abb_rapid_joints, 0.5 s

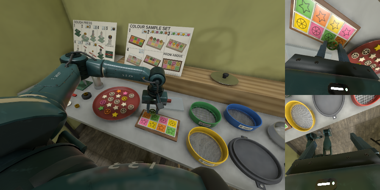R joints -16 123 28 131 -60 76 -130, 316 -271 222, 0 0 -100, 0 -100 0, 110. L joints 86 43 -95 108 -96 84 -91, 430 167 64, 0 2 -100, -40 92 2, 34. Torso joints 373. Base. Head 30 42. Camera 102 41 488, 65 37 -67, 49 -87 0
T_ROB_R: MoveAbsJ [-15.8,122.5,28.0,131.3,-60.3,76.3,-129.8], vmax, fine, tool0;
T_ROB_R: g_MoveTo 110.0;
T_ROB_L: MoveAbsJ [86.0,43.1,-95.5,108.3,-95.9,84.1,-90.8], vmax, fine, tool0;
T_ROB_L: g_MoveTo 34.4;
Set_torso [373.3];
Set_base [0.0,0.0,0.0];
Set_head [29.7,42.0];

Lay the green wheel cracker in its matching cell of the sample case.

T_ROB_R: MoveAbsJ [-15.4,122.5,28.2,131.1,-59.8,76.8,-130.0], vmax, fine, tool0;
T_ROB_L: MoveAbsJ [86.1,40.9,-96.8,108.4,-95.9,82.7,-89.2], vmax, fine, tool0;
T_ROB_L: g_MoveTo 31.7;
Set_torso [368.7];
Set_base [-0.1,0.2,0.0];
Set_head [29.6,42.0];
